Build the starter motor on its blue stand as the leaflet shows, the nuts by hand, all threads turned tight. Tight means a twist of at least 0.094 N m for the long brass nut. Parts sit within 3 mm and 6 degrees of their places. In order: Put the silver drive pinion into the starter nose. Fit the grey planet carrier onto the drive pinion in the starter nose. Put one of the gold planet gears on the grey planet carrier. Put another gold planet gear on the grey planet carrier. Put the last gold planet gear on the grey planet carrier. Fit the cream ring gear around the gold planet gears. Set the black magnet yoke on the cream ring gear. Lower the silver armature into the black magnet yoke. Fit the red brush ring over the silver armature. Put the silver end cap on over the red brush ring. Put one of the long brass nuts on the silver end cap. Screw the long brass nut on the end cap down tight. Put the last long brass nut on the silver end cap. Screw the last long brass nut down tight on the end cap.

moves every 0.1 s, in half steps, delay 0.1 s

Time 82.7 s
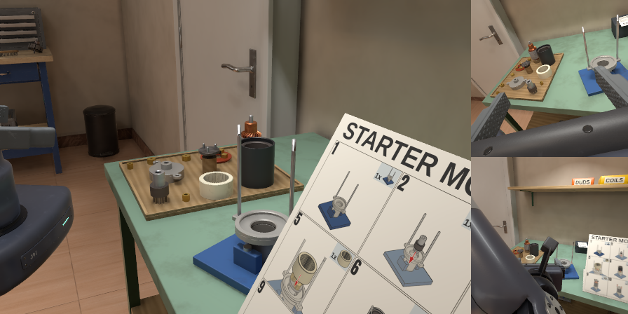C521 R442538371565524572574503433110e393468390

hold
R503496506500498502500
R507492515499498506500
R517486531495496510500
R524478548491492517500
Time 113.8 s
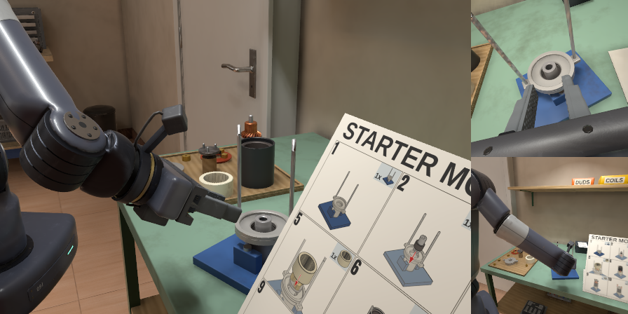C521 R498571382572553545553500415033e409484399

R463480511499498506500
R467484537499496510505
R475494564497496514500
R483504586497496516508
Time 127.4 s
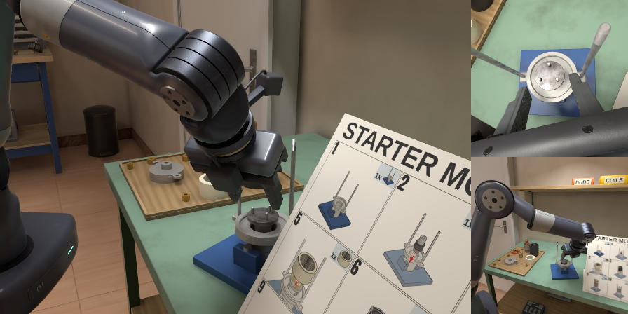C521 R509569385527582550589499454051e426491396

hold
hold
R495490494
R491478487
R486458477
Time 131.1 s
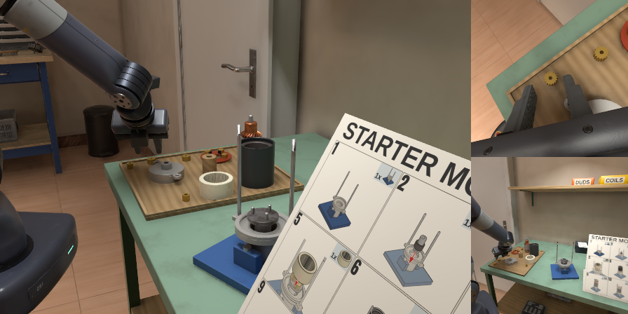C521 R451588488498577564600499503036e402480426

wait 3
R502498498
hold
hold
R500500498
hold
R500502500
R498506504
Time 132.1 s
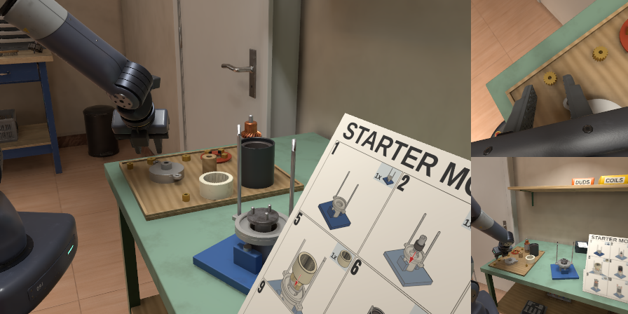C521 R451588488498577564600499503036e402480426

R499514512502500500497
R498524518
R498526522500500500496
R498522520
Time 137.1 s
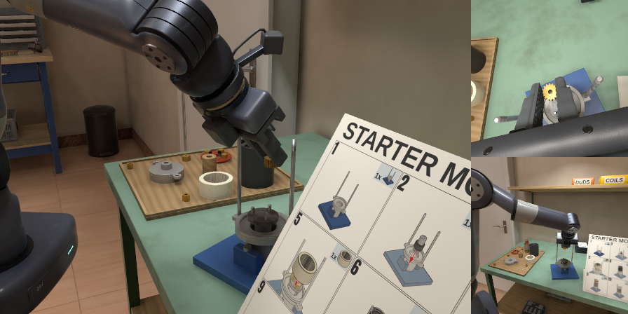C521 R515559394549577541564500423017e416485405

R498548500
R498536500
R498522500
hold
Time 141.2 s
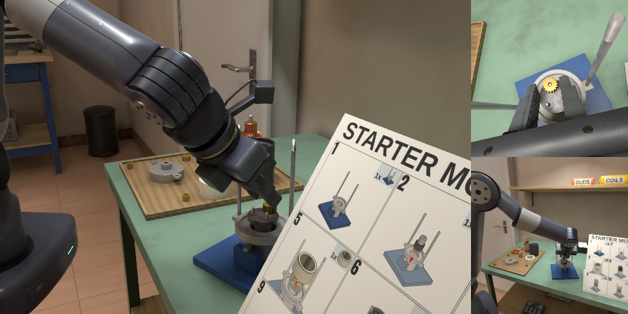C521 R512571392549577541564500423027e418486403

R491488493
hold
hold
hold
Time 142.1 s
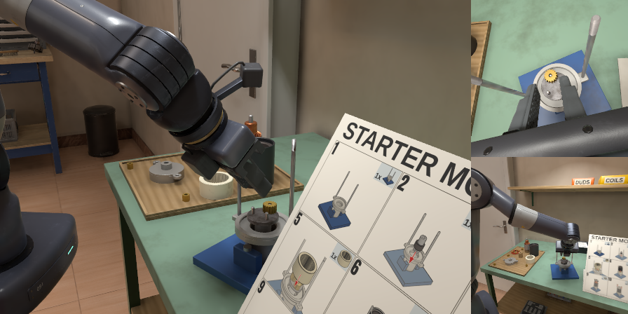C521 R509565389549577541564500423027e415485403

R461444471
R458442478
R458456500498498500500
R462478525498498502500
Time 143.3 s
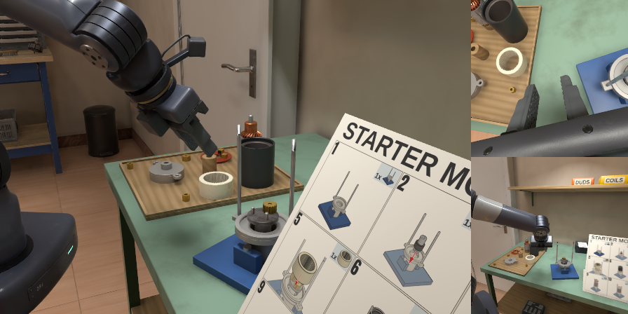C521 R487564421543579543571500430030e391479419

R474534599500488500500
R474534599500488500500
R474532599500488500500
R474532599502486500503
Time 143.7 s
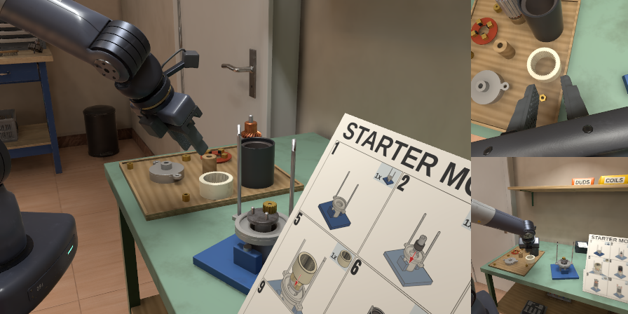C521 R483570440540580546577499436030e389479420

R474534599502486500500
R474534599502486498500
R474532599502488498500
R474532599504488500500
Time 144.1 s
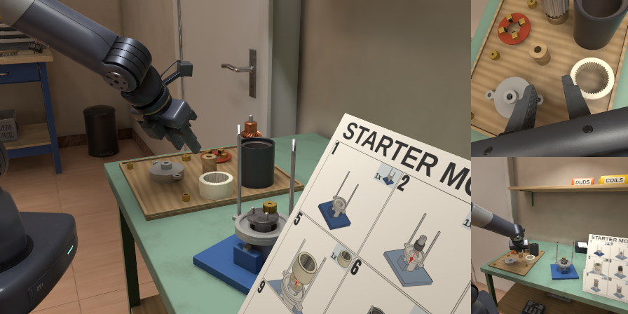C521 R477578462536579550583498444033e391479420

R476532598504488500500
R476532596504490498500
R480528588504492498500
R480524576504494500500
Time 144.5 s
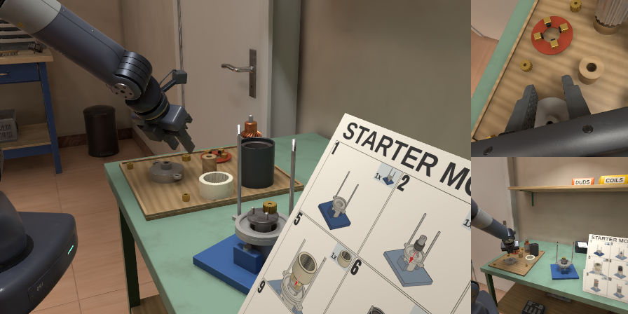C521 R471585483532578554587498450033e398480424

R489516553504496500500
R493508533502496500500
R497504514502498500500
R498500504
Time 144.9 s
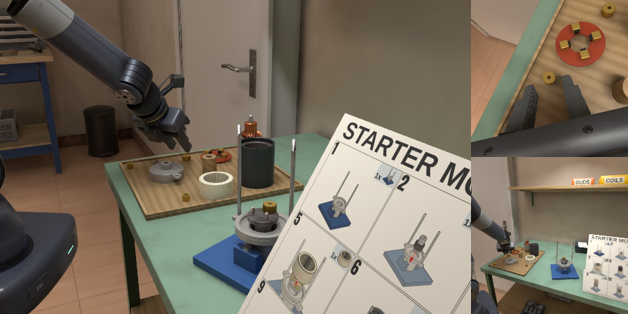C521 R469588493531577556588499453033e404481430

hold
hold
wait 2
R502498498
R502498496
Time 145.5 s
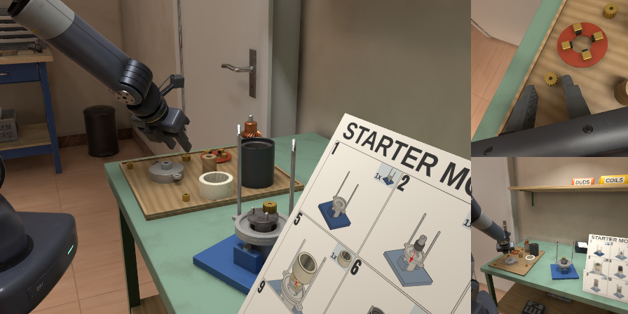C521 R469588493531577556588499453033e404481430

hold
R500500498
hold
hold
R502504502
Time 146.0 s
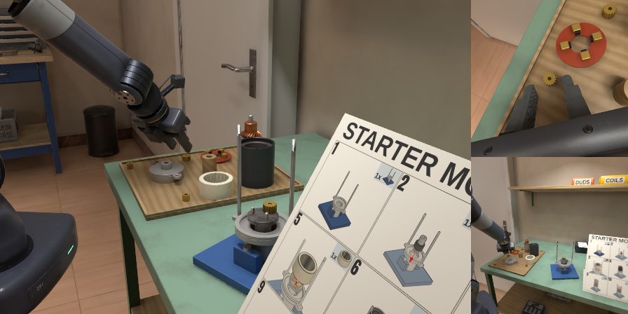C521 R469588493531577556588499453033e404481430

R505510506
R507518513
R508524517500500500497
R508524517
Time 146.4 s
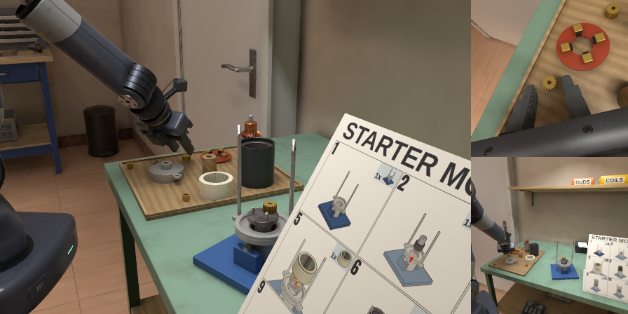C521 R471592496531577556588499453033e408482433

R507520515
R507514509
R504508504
hold
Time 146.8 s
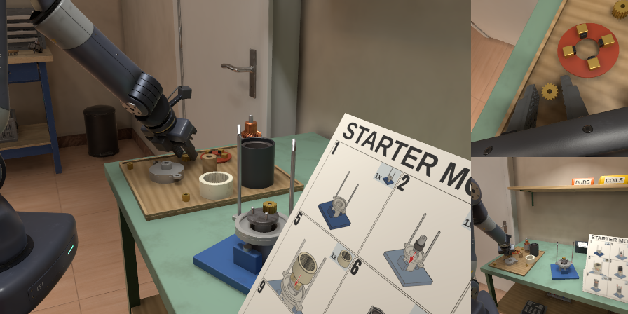C521 R472595498531577556588499453030e412484436

R498498500
R498498500500498500497
R500498498500498500469
hold
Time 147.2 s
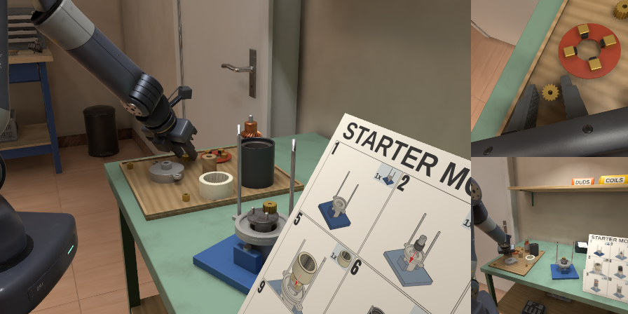C521 R472596499530577556589499454025e412484436

hold
hold
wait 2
R498492498
R498482498
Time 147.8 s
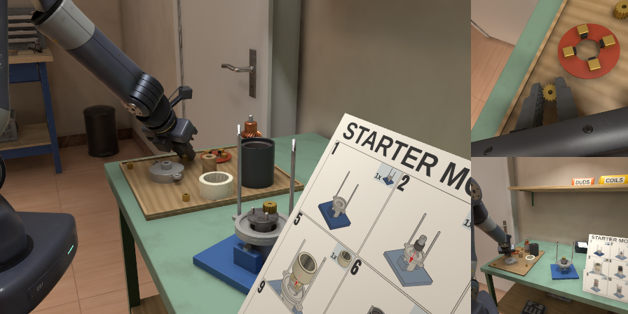C521 R472595499530577556589499454017e412484436

R500468496
R501456492500502500500
R508446477500506500500
R515442461500510500500
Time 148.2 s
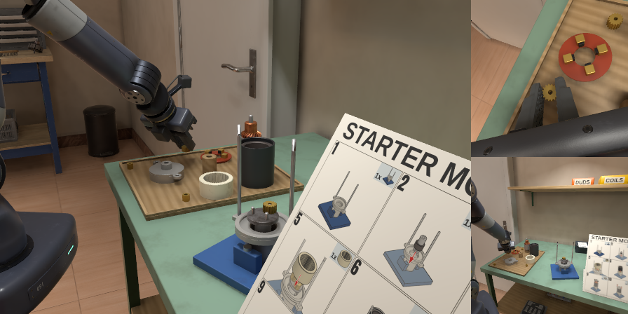C521 R473586496531577556588499452017e405481431

R519444440500514500500
R524448426500518500500
R529450413500520500500
R532450409500522500500
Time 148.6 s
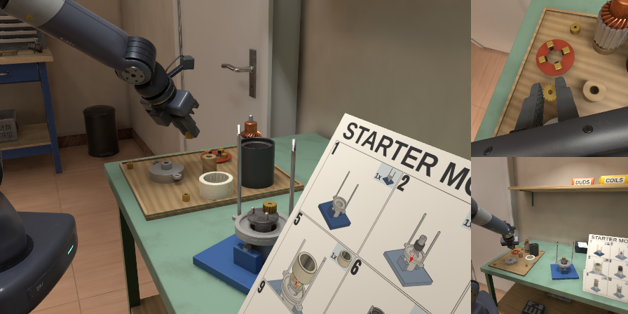C521 R478575482538577552581499441017e395479423

R532450409500524500500
R532450409500524500500
R532450409500524500500
R532450407498524500500
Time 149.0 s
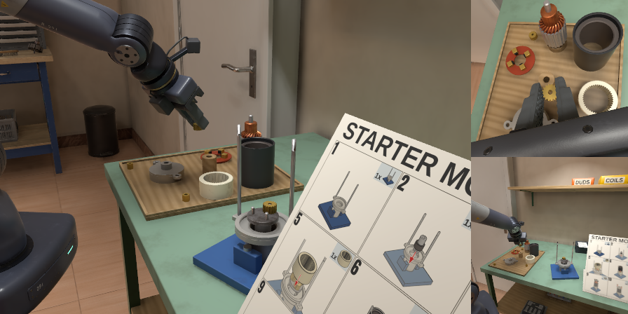C521 R485564462546576545569500428017e386479419

R532452407498526500500
R532454407500526500500
R532458407500524498500
R534462405500526500500
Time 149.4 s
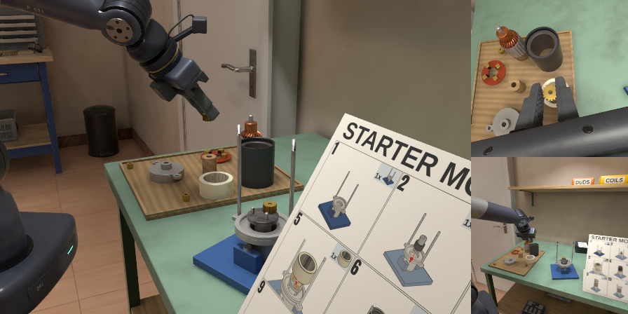C521 R491555445553577537557500418017e382479419

R534466403498526500500
R534468401498524500500
R534468401500524500500
R534468403500524500500
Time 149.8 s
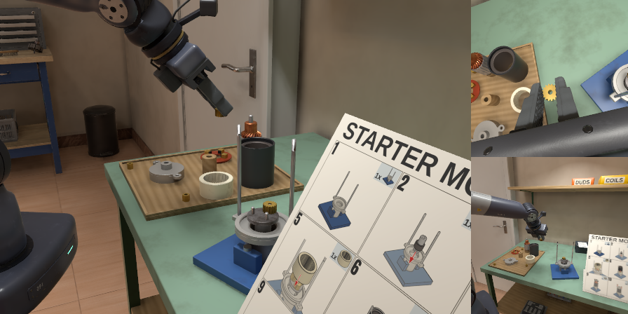C521 R498547424559577526541500409017e383479420

R534470403500524498500
R532470403498522498500
R528476411498518500500
R525486422500516500500
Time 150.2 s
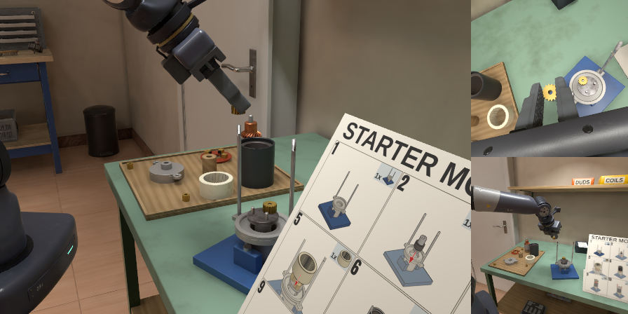C521 R505541403562577516525499403017e389479419

R519506440500512500500
R512524459500508500500
R506542479
R503558494500502500500
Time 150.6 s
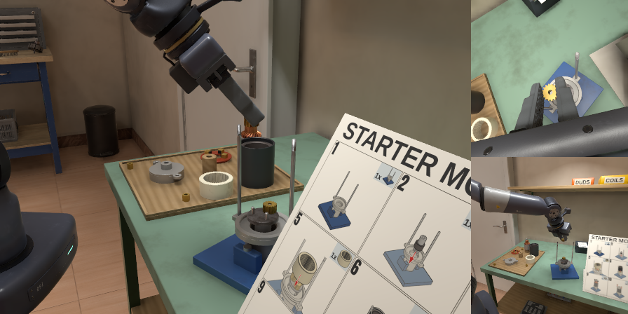C521 R509544391563577511517500402017e396479416

R500562500
R498564500
R498562500
R500560500
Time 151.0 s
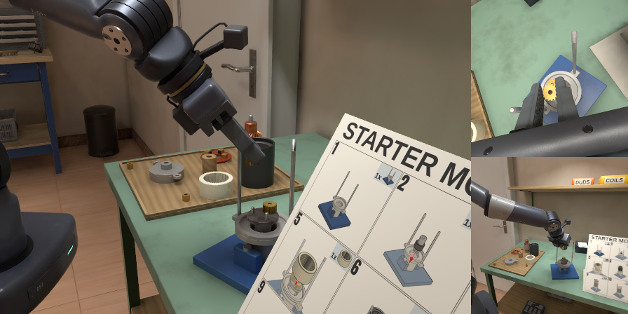C521 R509559391563577511517500401017e401480414

R500556500
R498548500
R498534500
R498520500
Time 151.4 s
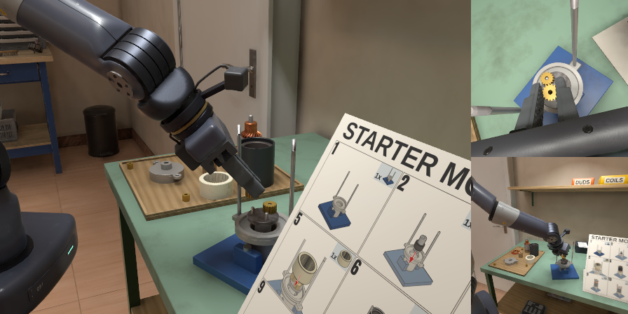C521 R509569391563577511517500401017e405481412

R498510500
hold
hold
hold
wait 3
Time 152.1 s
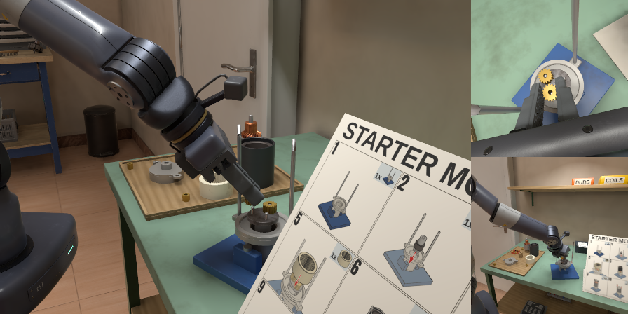C521 R509571391563577511517500401017e406481412

hold
R500500500
R500504502
R500508502
R500510500498500498500
R500510498
R498510498500500500500
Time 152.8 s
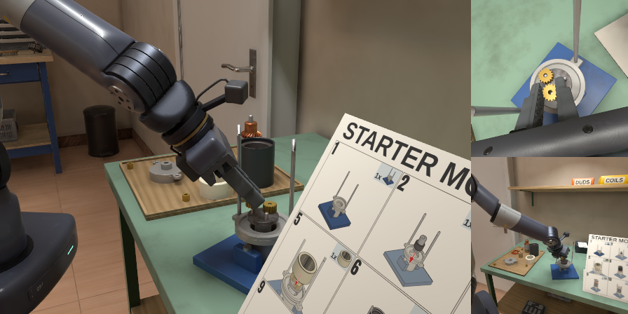C521 R509573391564577510517499401017e408481412

R498510500
R498510500
R498512500
R500508498
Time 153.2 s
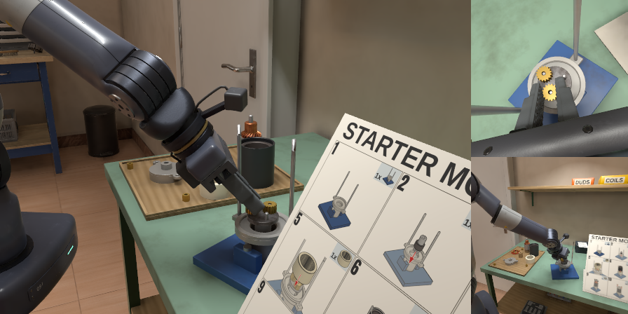C521 R509575391563577510517499401017e408482411

hold
R500500500
hold
hold
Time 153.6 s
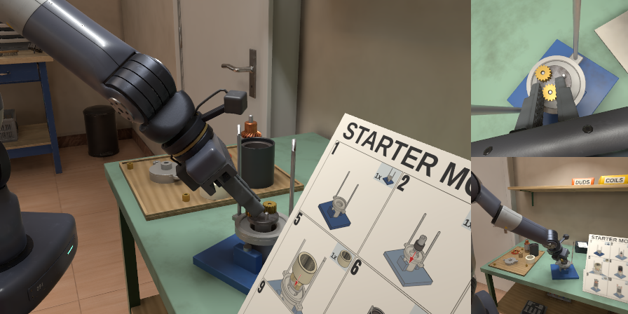C521 R509576391563577510517499401017e409482411

hold
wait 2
R498500498500500500510
R498500498500500500507
hold
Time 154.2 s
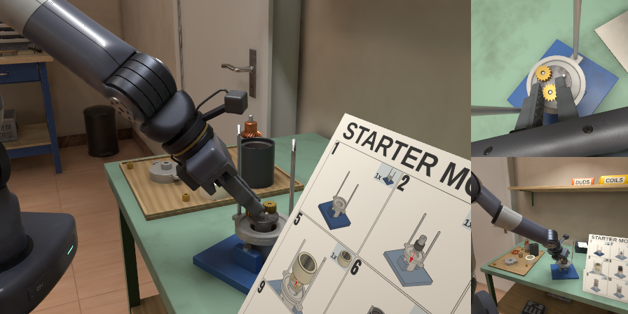C521 R509576391563577510517499401017e409482411

R500498500
R498496500
R492490499
R484480497
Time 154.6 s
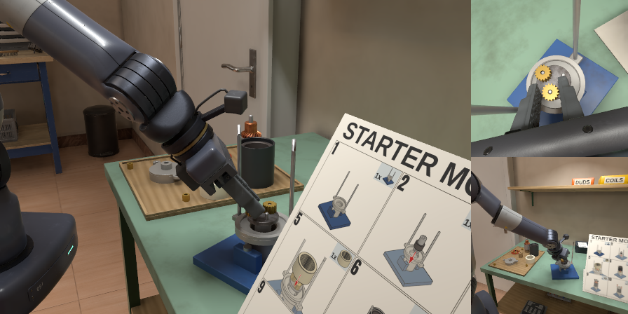C521 R509575391563577510517499401024e408482411

R476470496
R474468496
R478474496
R486484497
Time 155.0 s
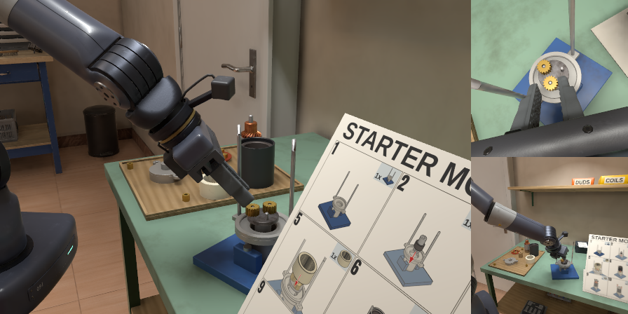C521 R504569391563577510517499401024e401480414

hold
hold
hold
hold
R492490499
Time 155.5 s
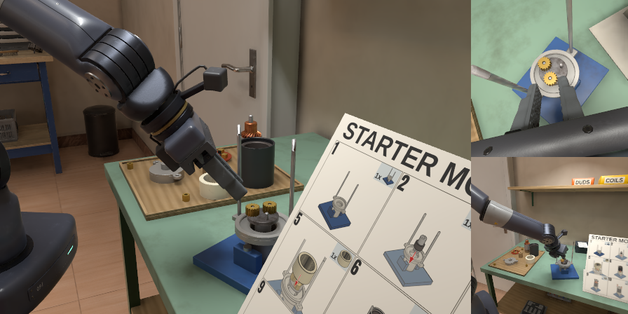C521 R503568390563577510517499401024e400480414

R482480498
R469462495
R457450494
R449440494
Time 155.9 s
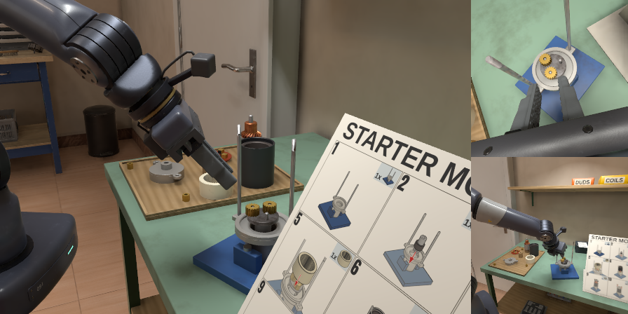C521 R497561389563577510517499401024e392479417

R450438498498496500500
R461450511494490503500
R476466526490482505500
R492482543488476505500
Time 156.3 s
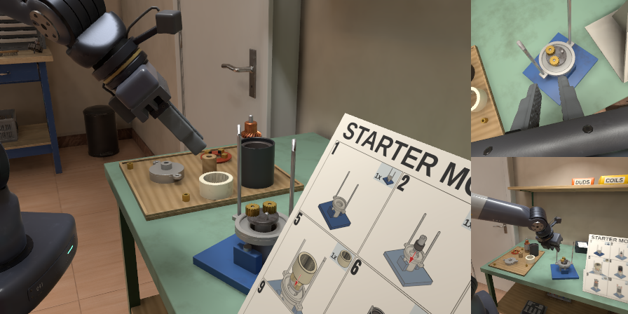C521 R489551391562578511522496402024e383479422

R504494552486470505500
R509500557484466505500
R509502559484466505500
R509500559484466505500
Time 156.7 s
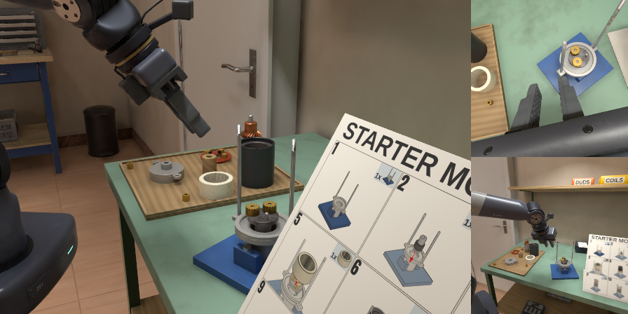C521 R490550404555582516546486413024e381479422

R509500559484466505503
R509502559484466505500
R509500559484466503500
R509500559484464503500
